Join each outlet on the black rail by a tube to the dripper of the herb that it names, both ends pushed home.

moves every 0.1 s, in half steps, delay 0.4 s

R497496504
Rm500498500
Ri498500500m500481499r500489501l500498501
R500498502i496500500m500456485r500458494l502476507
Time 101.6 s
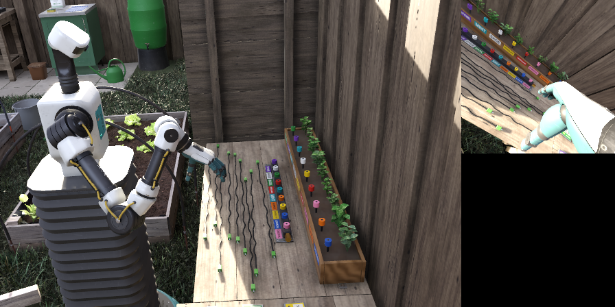C528 R469697584500600500600500503096t515488623i521606624m504606625r487607622l472604602e407708547

Ri495500500m502446462r502437467l506446496
Rm502461457r503451448l507440468
Ri498500500m502484470r502479458l505464455
Rl501490466
Rm500499494
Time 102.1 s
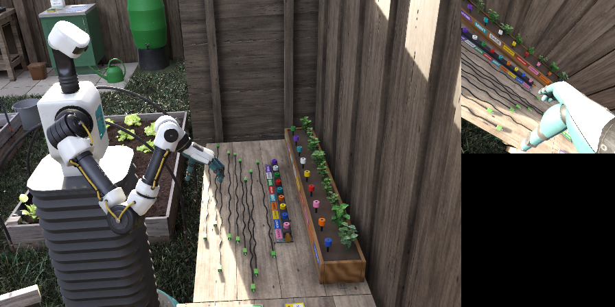C528 R469697584500600500600500503085t515488623i518605624m504570616r487575619l473587608e407708547

Rt500501500i500499500m500500496r500501495l500501494
R499500506502500500500t500512501i500489501
R498504508506500501500t500515501i500487501
R498512510512502502500t500514501i500485501
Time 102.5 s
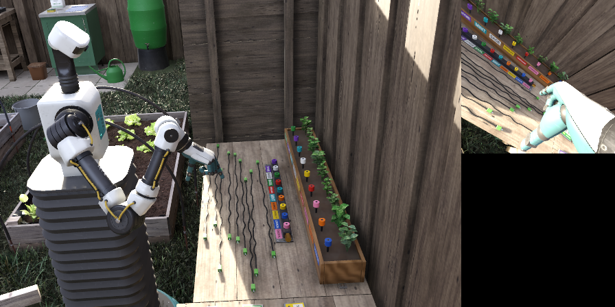C528 R469697584500600500600500503072t515488623i515605624m506544578r490539570l478538564e407708547

R498518512518502504500t500513500i500486500
R497520514520504504500t500513500i500487500
R497520516522504504500t500513500i500488500
R496520518524504505500t500511500i500488500
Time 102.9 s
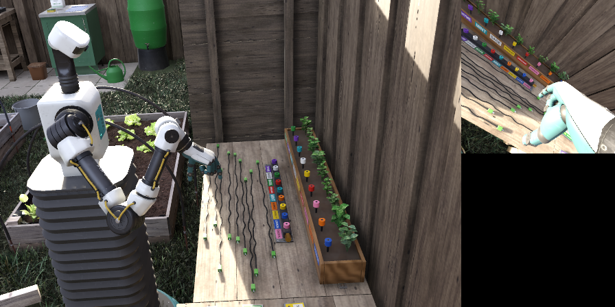C528 R469698585499600503600501503053t515501624i515593625m506544575r490540566l478539560e406708546

R494518517524504505500t500509500i500488500
R495516515524506505500t500509500i500493500
R495516513523506507500t500508500i500495500
R495514513525508507500t500506498i500492498m500500499
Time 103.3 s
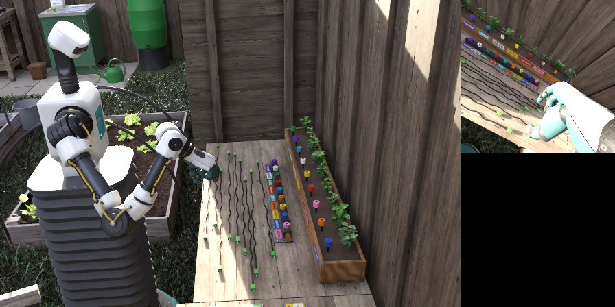C528 R469703588496598517600504501029t515516625i515576625m506544575r490540566l478539560e401710543

R493512513525508507500t502526491i504471489m500500497r500500498l500500498
R493512513525508509500t501512497i501489497m500500499r500500499l500500499
R494510511525510509500t503525490i504480490m500500498r500500497l501500498
R496508509527512510500t499490504i498514505m500500502r500500501l501500501
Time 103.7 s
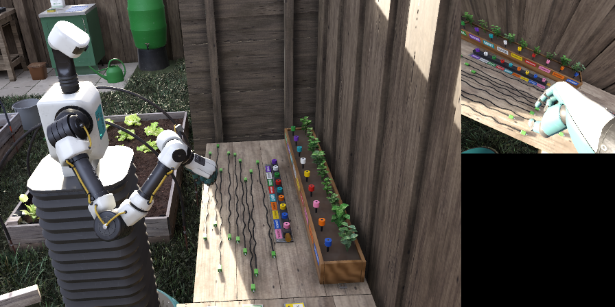C528 R468707591493594534600508498013t515527625i516566625m506544574r490540566l478539560e396710540

R496508509527512510500t499488504i498514505
R496508509527512510500i498513504
R494506507526512512500
R495504505526512512500t500498500
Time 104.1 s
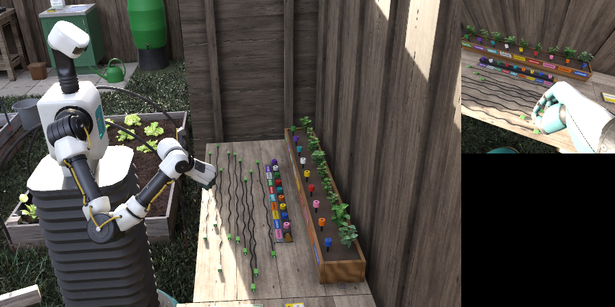C528 R467709594490586550599515493000t516541621i517551621m506544572r490540564l479539558e392711537

R497502504526514512500
R498502502526514512500
R498502500526516514500
R500500498526516514500
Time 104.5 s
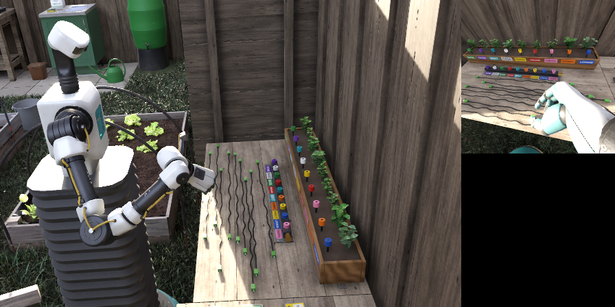C528 R466711595489574566596525489010t515529625i515564626m506544574r490540566l479539559e387710534

R501500496528516514500
R503500495528516514500
R504498493528518514500
R504498491526520514500
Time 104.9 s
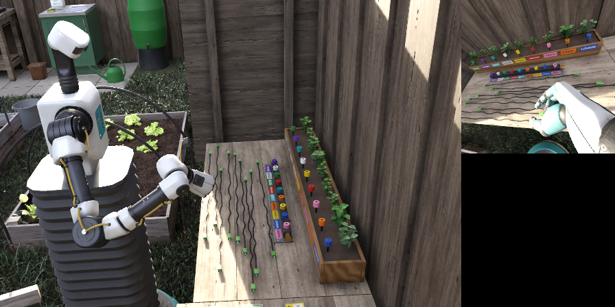C528 R466711596491559580592536484011t515529624i515565626m506544574r490540566l479539559e382710531

R504498489525520515500
R507498487525520515500
R510498484525520515500
R508500481527520516500
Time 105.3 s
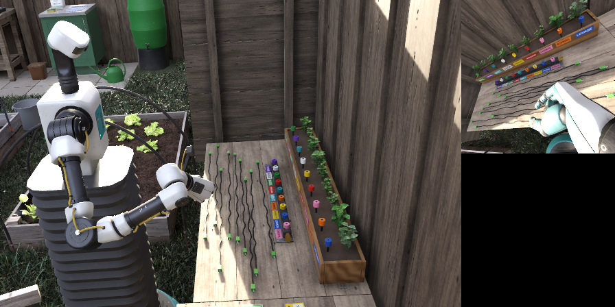C528 R467711594496542591586548482011t515529624i515565626m506544574r490540566l479539559e378708528

R509500477527522516500
R511500476525524515500
R512498474525524515500
R512500472525524515500
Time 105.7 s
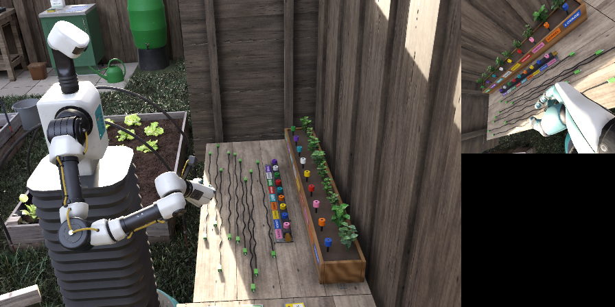C528 R469710591506525597577560480011t515529624i515565626m506544574r490540566l479539559e374707526

R513502468525524515500
R513504466525524515500
R514504464525524515500
R514504462525526515500
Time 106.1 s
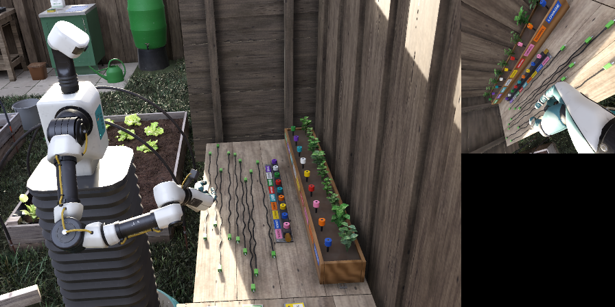C528 R471710585520508598566572481011t515529624i515565626m506544574r490540566l479539559e370705523

R514506460525526517500
R513508456523526517500
R514510454523526515500
R512510451523528515500
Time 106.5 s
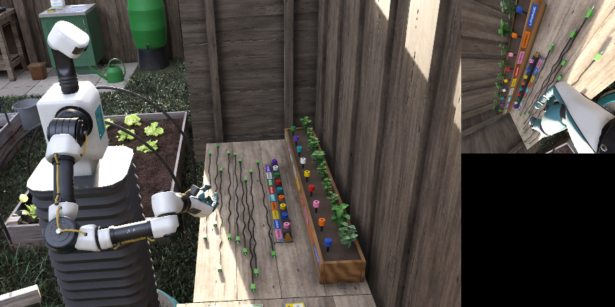C528 R475710578536494593555582484011t515529624i515565626m506544574r490540566l479539559e366702521

R512512449523530515500
R511512447523530515500
R511514445523530515500
R508516440521530515500
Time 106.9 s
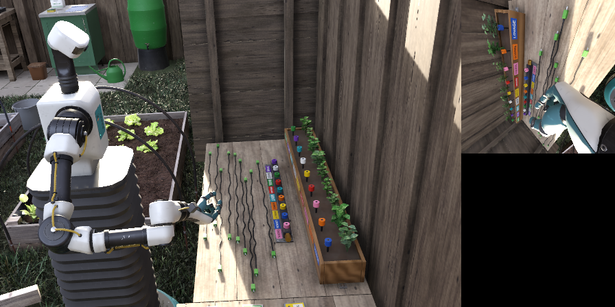C528 R478712568554484583542590490011t515529624i515565626m506544574r490540566l479539559e363700519

R508516440522530513500
R505514446520526512500
R505510458514520509500
R503506476509514506500
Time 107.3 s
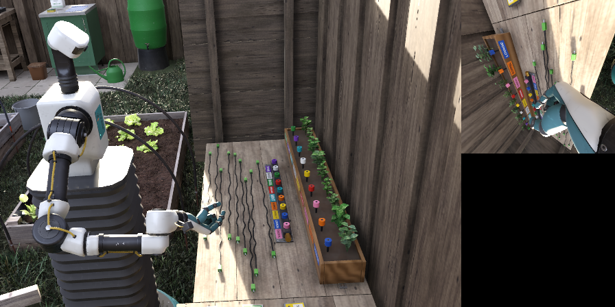C528 R481715555572479567530595498011t515529624i515565626m506544574r490540566l479539559e360697516

hold
hold
hold
hold
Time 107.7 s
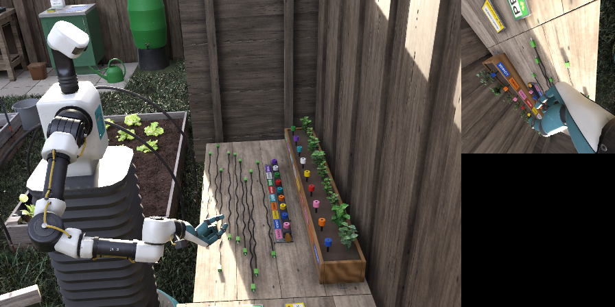C528 R483718544583477551523597505011t515529624i515565626m506544574r490540566l479539559e359694515

hold
R501496504
R501494506
hold
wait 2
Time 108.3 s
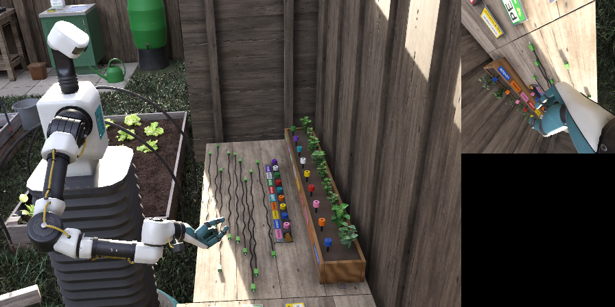C528 R483719543584477549523597506011t515529624i515565626m506544574r490540566l479539559e359694515

B502501504
B508502517
B517505534
B525507550
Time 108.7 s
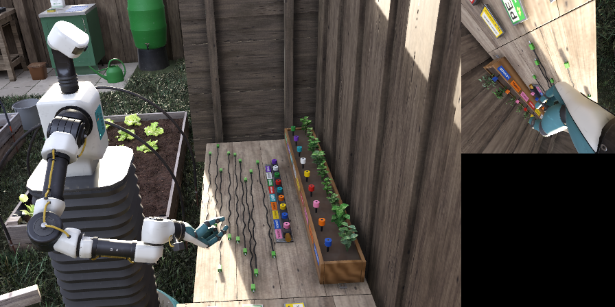C528 R483718544584477549523597506011t515529624i515565626m506544574r490540566l479539559e359694515

B531509561
B533510567
B532510564
B528509557
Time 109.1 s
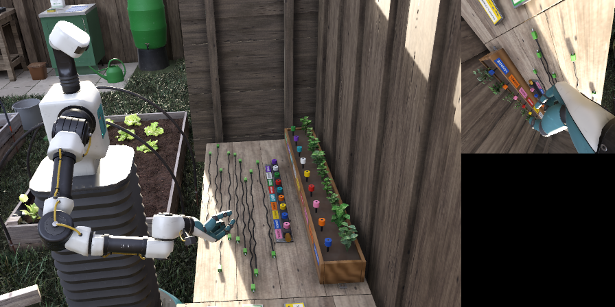C528 R495718557579477556522597508011t515529624i515565626m506544574r490540566l479539559e375695518

B521507544
B512504526
hold
hold
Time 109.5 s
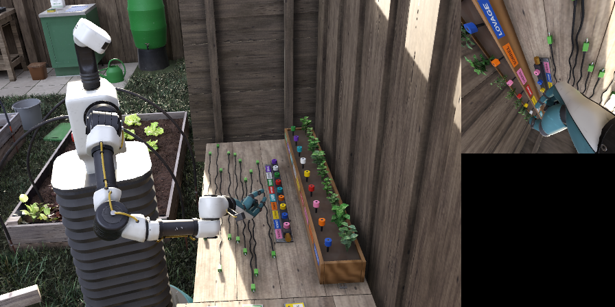C528 R521719590568478570520597512011t515529624i515565626m506544574r490540566l479539559e409694528

hold
hold
hold
hold
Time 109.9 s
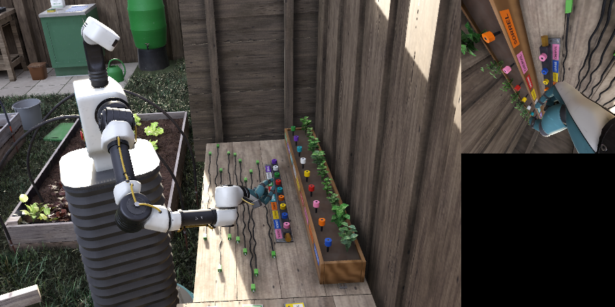C528 R525718598564477573520597513011t515529624i515565626m506544574r490540566l479539559e416694531

hold
hold
hold
hold
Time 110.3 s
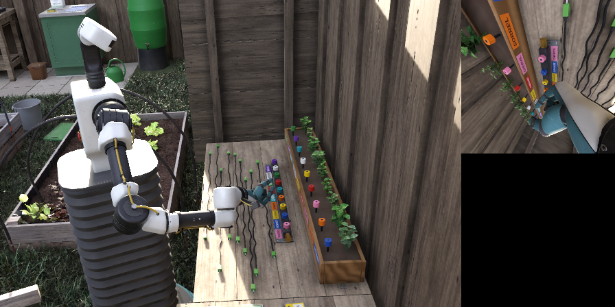C528 R525718598564477573520597513011t515529624i515565626m506544574r490540566l479539559e416694531

R504494501504504501500
R510488500512510502500
R519478496522518504500
R529472490531526506500
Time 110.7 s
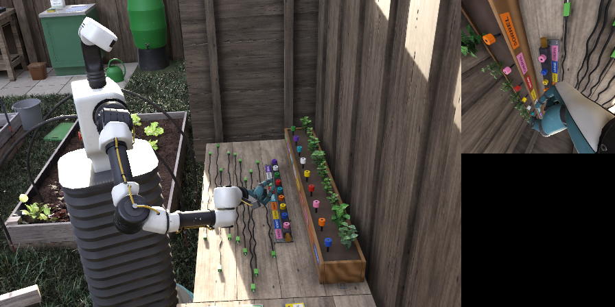C528 R525718598564477573520597513011t515529624i515565626m506544574r490540566l479539559e416694531

R536466483543534509500
R540464474555540511500
R542464466566546516500
R543468458576552518500
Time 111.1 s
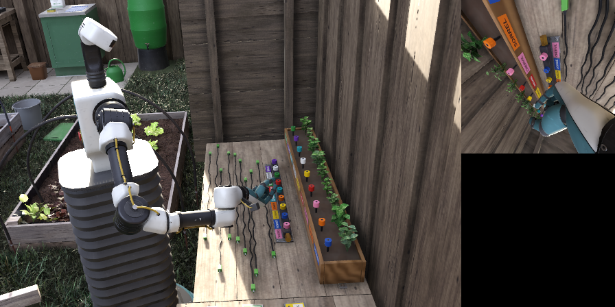C528 R529715596573470562519595524011t515529624i515565626m506544574r490540566l479539559e416696533

R541478451586554520500
R536490446594556521500
R527506446599556525500
R520520451607556526500
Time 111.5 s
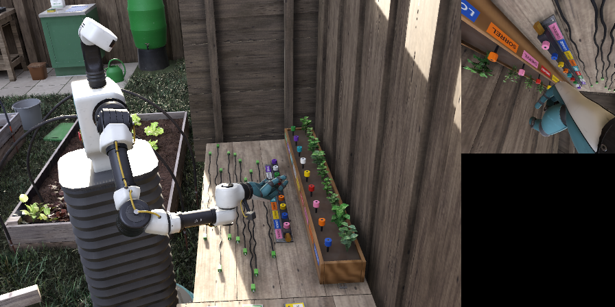C528 R538708587590461519522579557011t515529624i515565626m506544574r490540566l479539559e416703538

R512536462611556525500
R506550473611558525500
R496562481605558526500
R486568481587556526500
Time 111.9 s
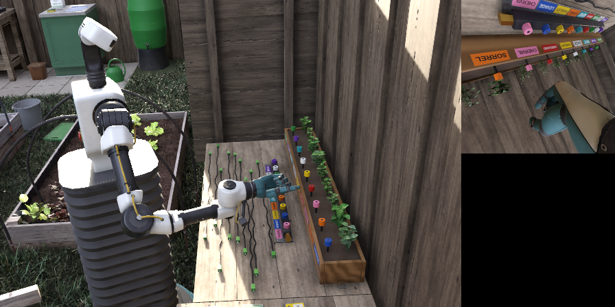C528 R544710573591485462541533585011t515529624i515565626m506544574r490540566l479539559e416712547

R477568475566554526500
R471566472550550527500
R466562475539548529500
R463556480533544527500
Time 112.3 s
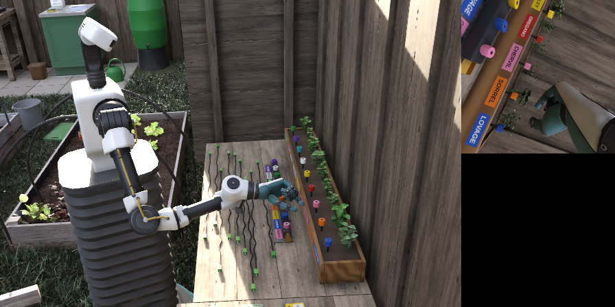C528 R543724566567539437572485568011t515529624i515565626m506544574r490540566l479539559e418720559

R461552490530540525500
R462544496524536521500
R463536501520532521500
R467528501519526518500
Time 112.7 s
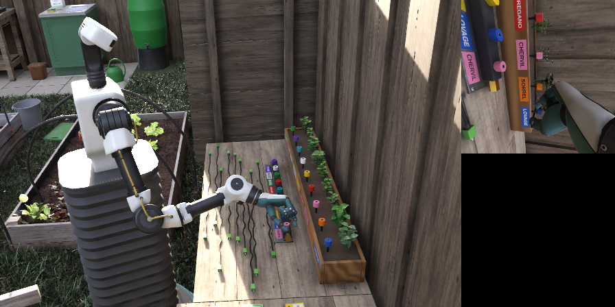C528 R535739561535569436593485534011t515529624i515565626m506544574r490540566l479539559e421722564

R473522503514520513500
R481514504510516510500
R487508505507510507500
R493500505
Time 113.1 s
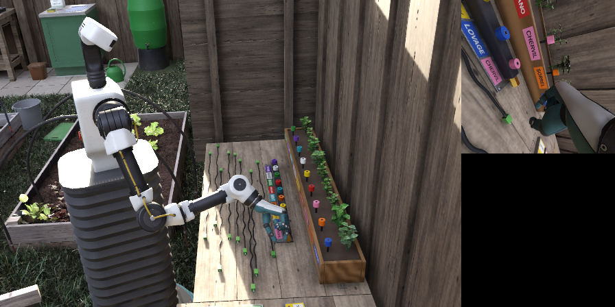C528 R527748560510582443599495511011t515529624i515565626m506544574r490540566l479539559e422723568

R496498501500502502500
R498498502
hold
hold
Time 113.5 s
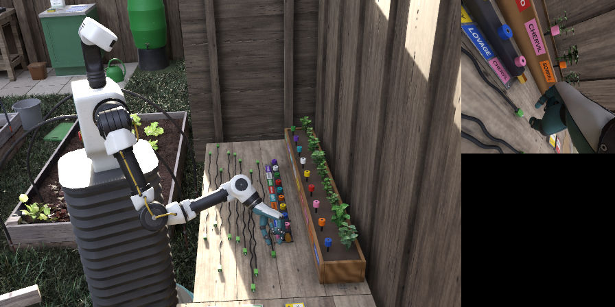C528 R524751561502585447600500503011t515529624i515565626m506544574r490540566l479539559e423723569

hold
hold
R498496500
hold
R498496500
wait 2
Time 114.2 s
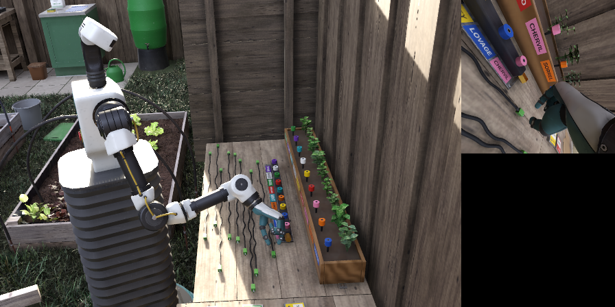C528 R524751561501585447600500502011t515529624i515565626m506544574r490540566l479539559e423723569

R500498502
R498510502
R497524504500498498500
R497538504
R497542504
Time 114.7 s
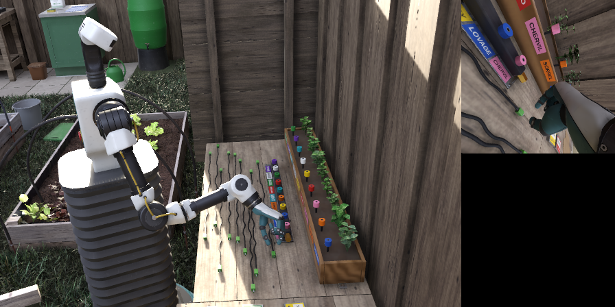C528 R524751561501585447600500502011t515529624i515565626m506544574r490540566l479539559e423723569

R498536502
R498524500
R500510498
hold
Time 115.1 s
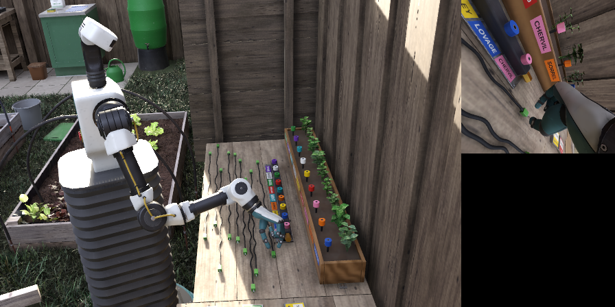C528 R524757561502585447600500503011t515529624i515565626m506544574r490540566l479539559e421724571

hold
hold
Rt500505500i500495500
hold
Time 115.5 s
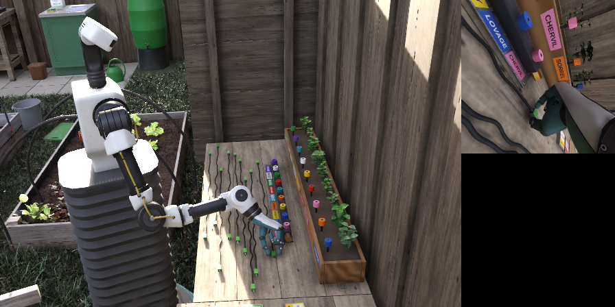C528 R524762560502585447600500503011t515529624i515565626m506544574r490540566l479539559e420725571

Rt500505500i500494500
Rt500505500i501494500
Ri501494500
Rt501509497i502489496m500500499r500500499l500500499
Rt502519492i504480491m500500497r500500497l500500498
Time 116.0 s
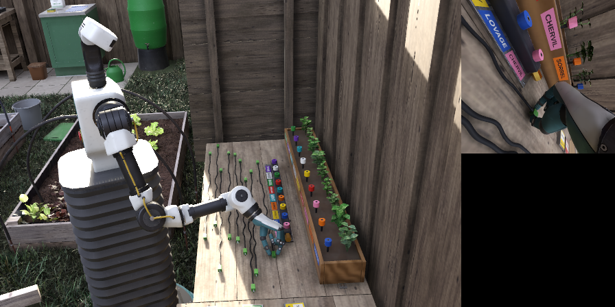C528 R524762560502585447600500503004t515533624i515560626m506544574r490540566l479539559e420725571

Rt503528487i505473486l501500497
Rm500500497r500500497
Ri503473486m500500497r500500497l501501497
Rt506527489m500500497r500500497
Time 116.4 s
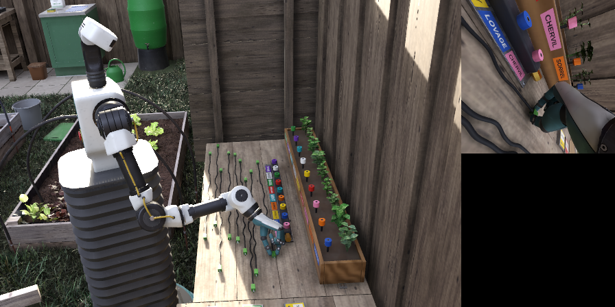C528 R524762560502585447600500503001t515534624i517557626m506544573r490540565l479539558e420725571

Ri505473487m500500497r500500497l500500498
Ri505474487m500500497r500501497l500500498
hold
R498486502m500500497r500501498l500501498
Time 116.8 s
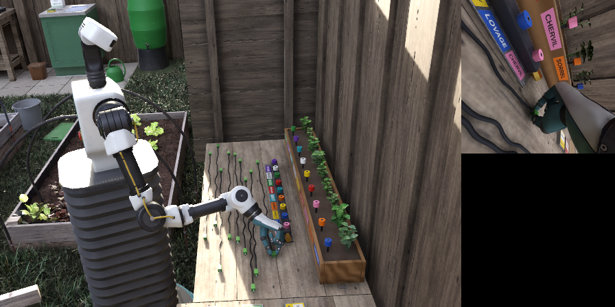C528 R524762560502585447600500503000t513535624i516557625m506544569r490540561l479540555e420725571

R498466502
R500436502t507527488m500500497r500501498
R502410502502502498500
R503406507509506496500m500501498r499501499l500501499
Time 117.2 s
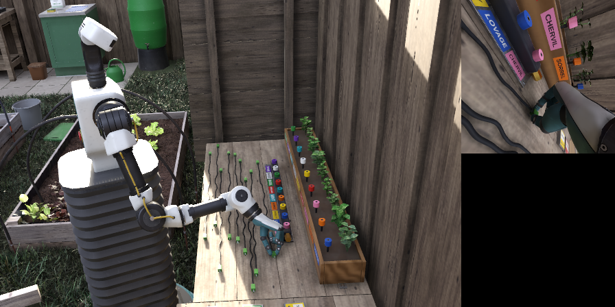C528 R524761560502585447600500503000t514535624i517557625m506544566r490541558l479540552e420725571

R504424511520512492500
R505450515527518487500
R505468517530520486500
R507474518530522486500
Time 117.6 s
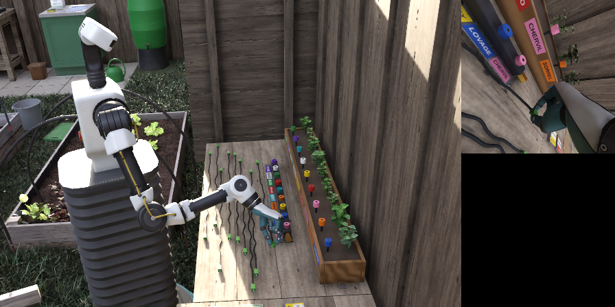C528 R524744561503587451600497500001t516535624i517557625m506545563r490542556l478541551e423722567

R507476518530520486500
R507478518530520484500
R505480517531520486500
R505480517531520486500
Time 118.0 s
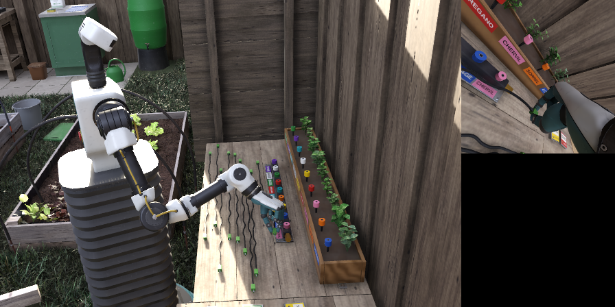C528 R525739564505594467599490487001t516535624i517557625m506545562r490542556l478542551e425719563

R505482517530520486500
R505484517530520486500
R505484517530520484500
R505486517530520484500
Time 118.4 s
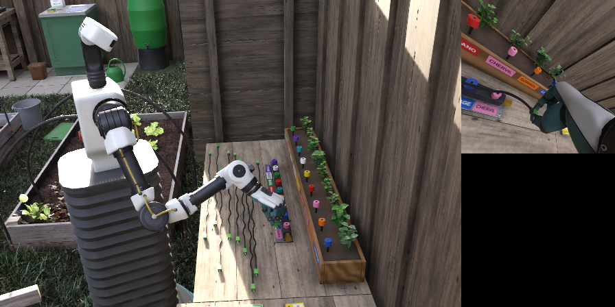C528 R527735568512598487594485470001t516535624i517557625m506545562r490542556l478542551e425717559

R502488519530520486500
R505488517530520486500
R505490517530520486500
R505492517530520486500
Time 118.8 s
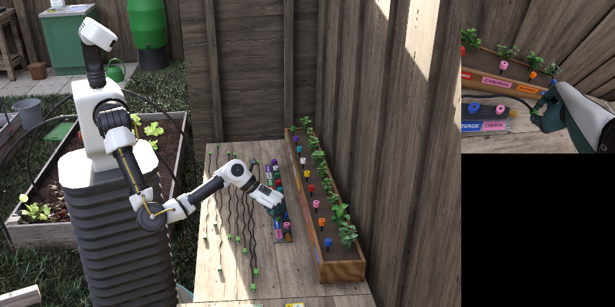C528 R529733572522597505587483454001t516535624i517557625m506545562r490542556l478542551e424716556

R504494519530520486500
R504496519530520484500
R504496521530520484500
R504496519530520486500
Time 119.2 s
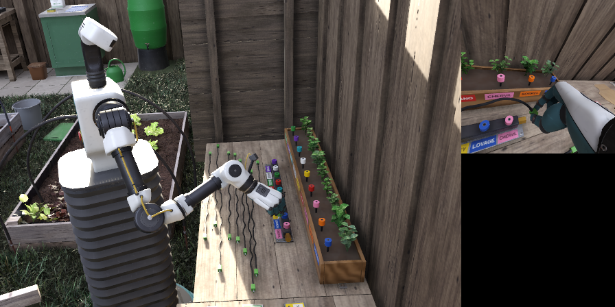C528 R530731576533592522578486439001t516535624i517557625m506545562r490542556l478542551e422717556

R506498522531520486500
R513518525527518487500
R526548530519512490500
R531564529509508494500
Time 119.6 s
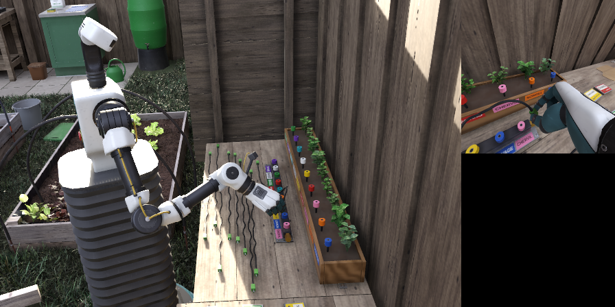C528 R532730580546582534567493426001t516535624i517557625m506545562r490542556l478542551e419719558

R520558521
R508540510
hold
hold
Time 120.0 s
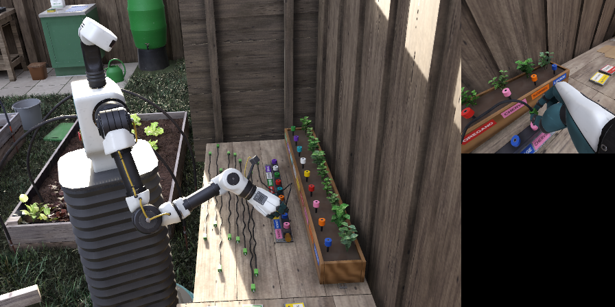C528 R537738586555573541559500419001t516535624i517557625m506545562r490542556l478542551e419724569

R498496502
hold
hold
hold
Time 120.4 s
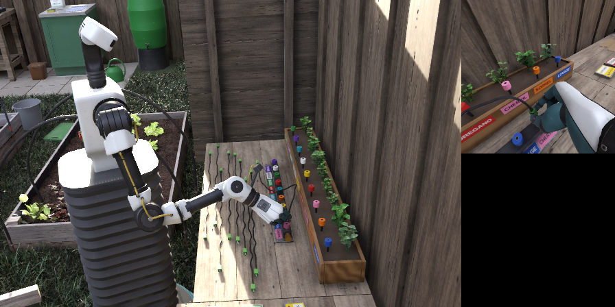C528 R538744587556572540559500419001t516535624i517557625m506545562r490542556l478542551e418726572

R498504502504500499500
R496510499508498500500
R496512499506498499500
R498510500
R498510502496500497500
R498510502495500495500
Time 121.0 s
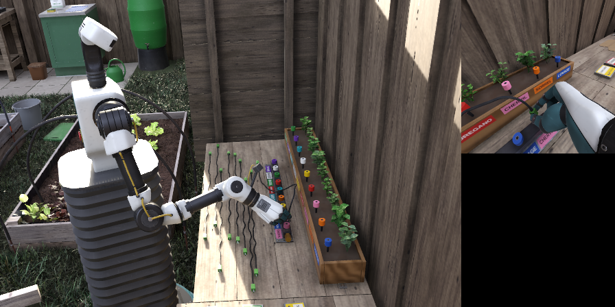C528 R538745587556571542559501419001t516535624i517557625m506545562r490542556l478542551e418726571

R498508502493494493500
R496510499496490491500
R493514496499500484500
R491516496506512479500
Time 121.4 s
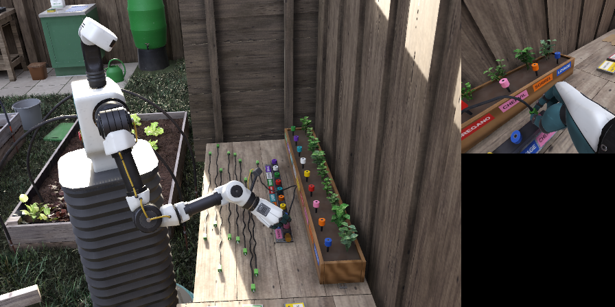C528 R538747586557570543560501420001t516535624i517557625m506545562r490542556l478542551e416726572

R490518498509514475500
R492518500507510475500t500526489i505473487r500501500
R494518501504500482500
R498516502501492494500
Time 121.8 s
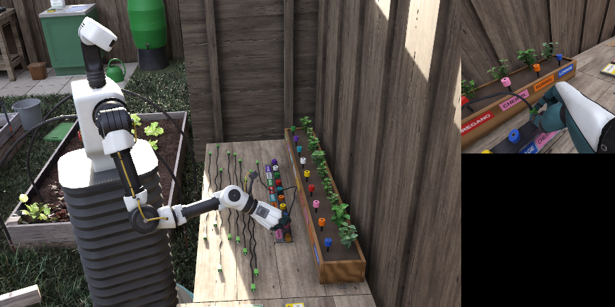C528 R537748586563565543561494421000t520536624i517557625m506545562r490542556l478542551e412727571

R500514500500490500500t497525489
hold
hold
hold
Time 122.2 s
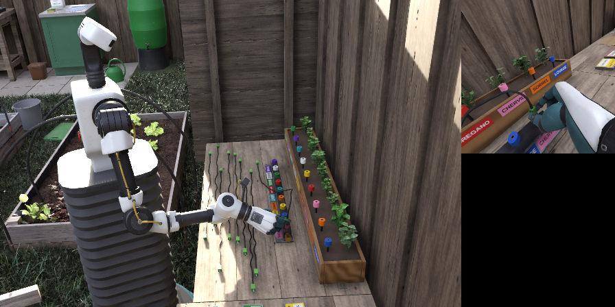C528 R536749585573553543556489418000t521536624i516557626m506545562r490543556l478542551e409727570

Rt495524489i506472486
hold
hold
R500504502t496515495i503482493
